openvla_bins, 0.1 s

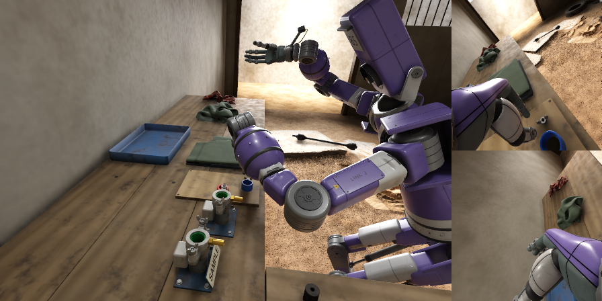R 105 -411 1033, -98 -11 -18, -18 -4 98, 96, tips 15 -12 123, 21 106 124, 4 106 125, -13 107 122. L 68 63 913, -3 91 42, -12 42 -90, 9, tips 15 -30 124, 15 -64 125, 6 -43 74, -10 -40 66. Base. Camera 520, 3 -90 -43

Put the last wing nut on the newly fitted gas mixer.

128 128 128 128 128 128 255 128 128 128 128 128 128 128 128 128 128 128 128 129 131 132 128 128 128 23 128 128 128 128 128 128 128 128 128 128 128 128 128 128 128
